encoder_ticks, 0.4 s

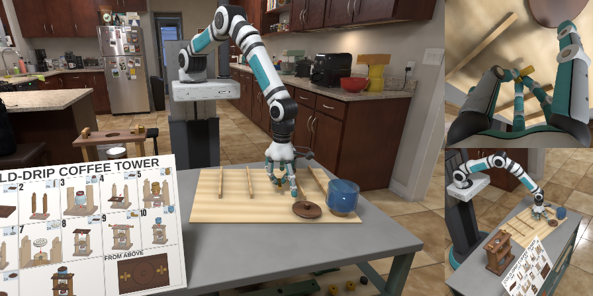R joints -21 59 79 0 41 123, 643 223 58, 0 0 -100, -22 -98 0, 9, tips 0 -12 146, 93 -30 144, 7 11 146, -7 10 146, -92 -30 144. Torso joints 776. Base. Camera 1380 -133 502, -91 19 -37, 21 98 -2
1812,2724,2950,2052,2514,3448,9,0,-12,146,93,-30,144,7,11,146,-7,10,146,-92,-30,144,776,0,0,2048

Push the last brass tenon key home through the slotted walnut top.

1882,2633,3044,2052,2512,3287,0,0,4,136,91,-30,145,1,-2,138,-1,-2,138,-89,-29,145,776,0,0,2048
